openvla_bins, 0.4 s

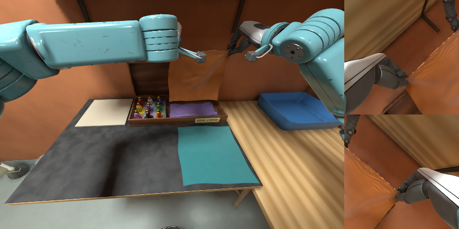R 217 -236 424, -13 8 99, -15 -99 6, 0, tips 15 42 125, 21 52 126, 4 51 126. L 10 -226 414, 6 7 100, -6 100 -7, 0, tips 15 -41 125, 23 -49 125, 4 -48 125. Base. Head -3 43. Camera 426, 0 -73 -68

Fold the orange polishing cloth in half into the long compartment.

128 127 131 126 128 128 0 128 128 128 128 128 128 128 128 128 128 127 131 126 128 128 0 128 128 128 128 128 128 128 128 128 128 128 128 128 128
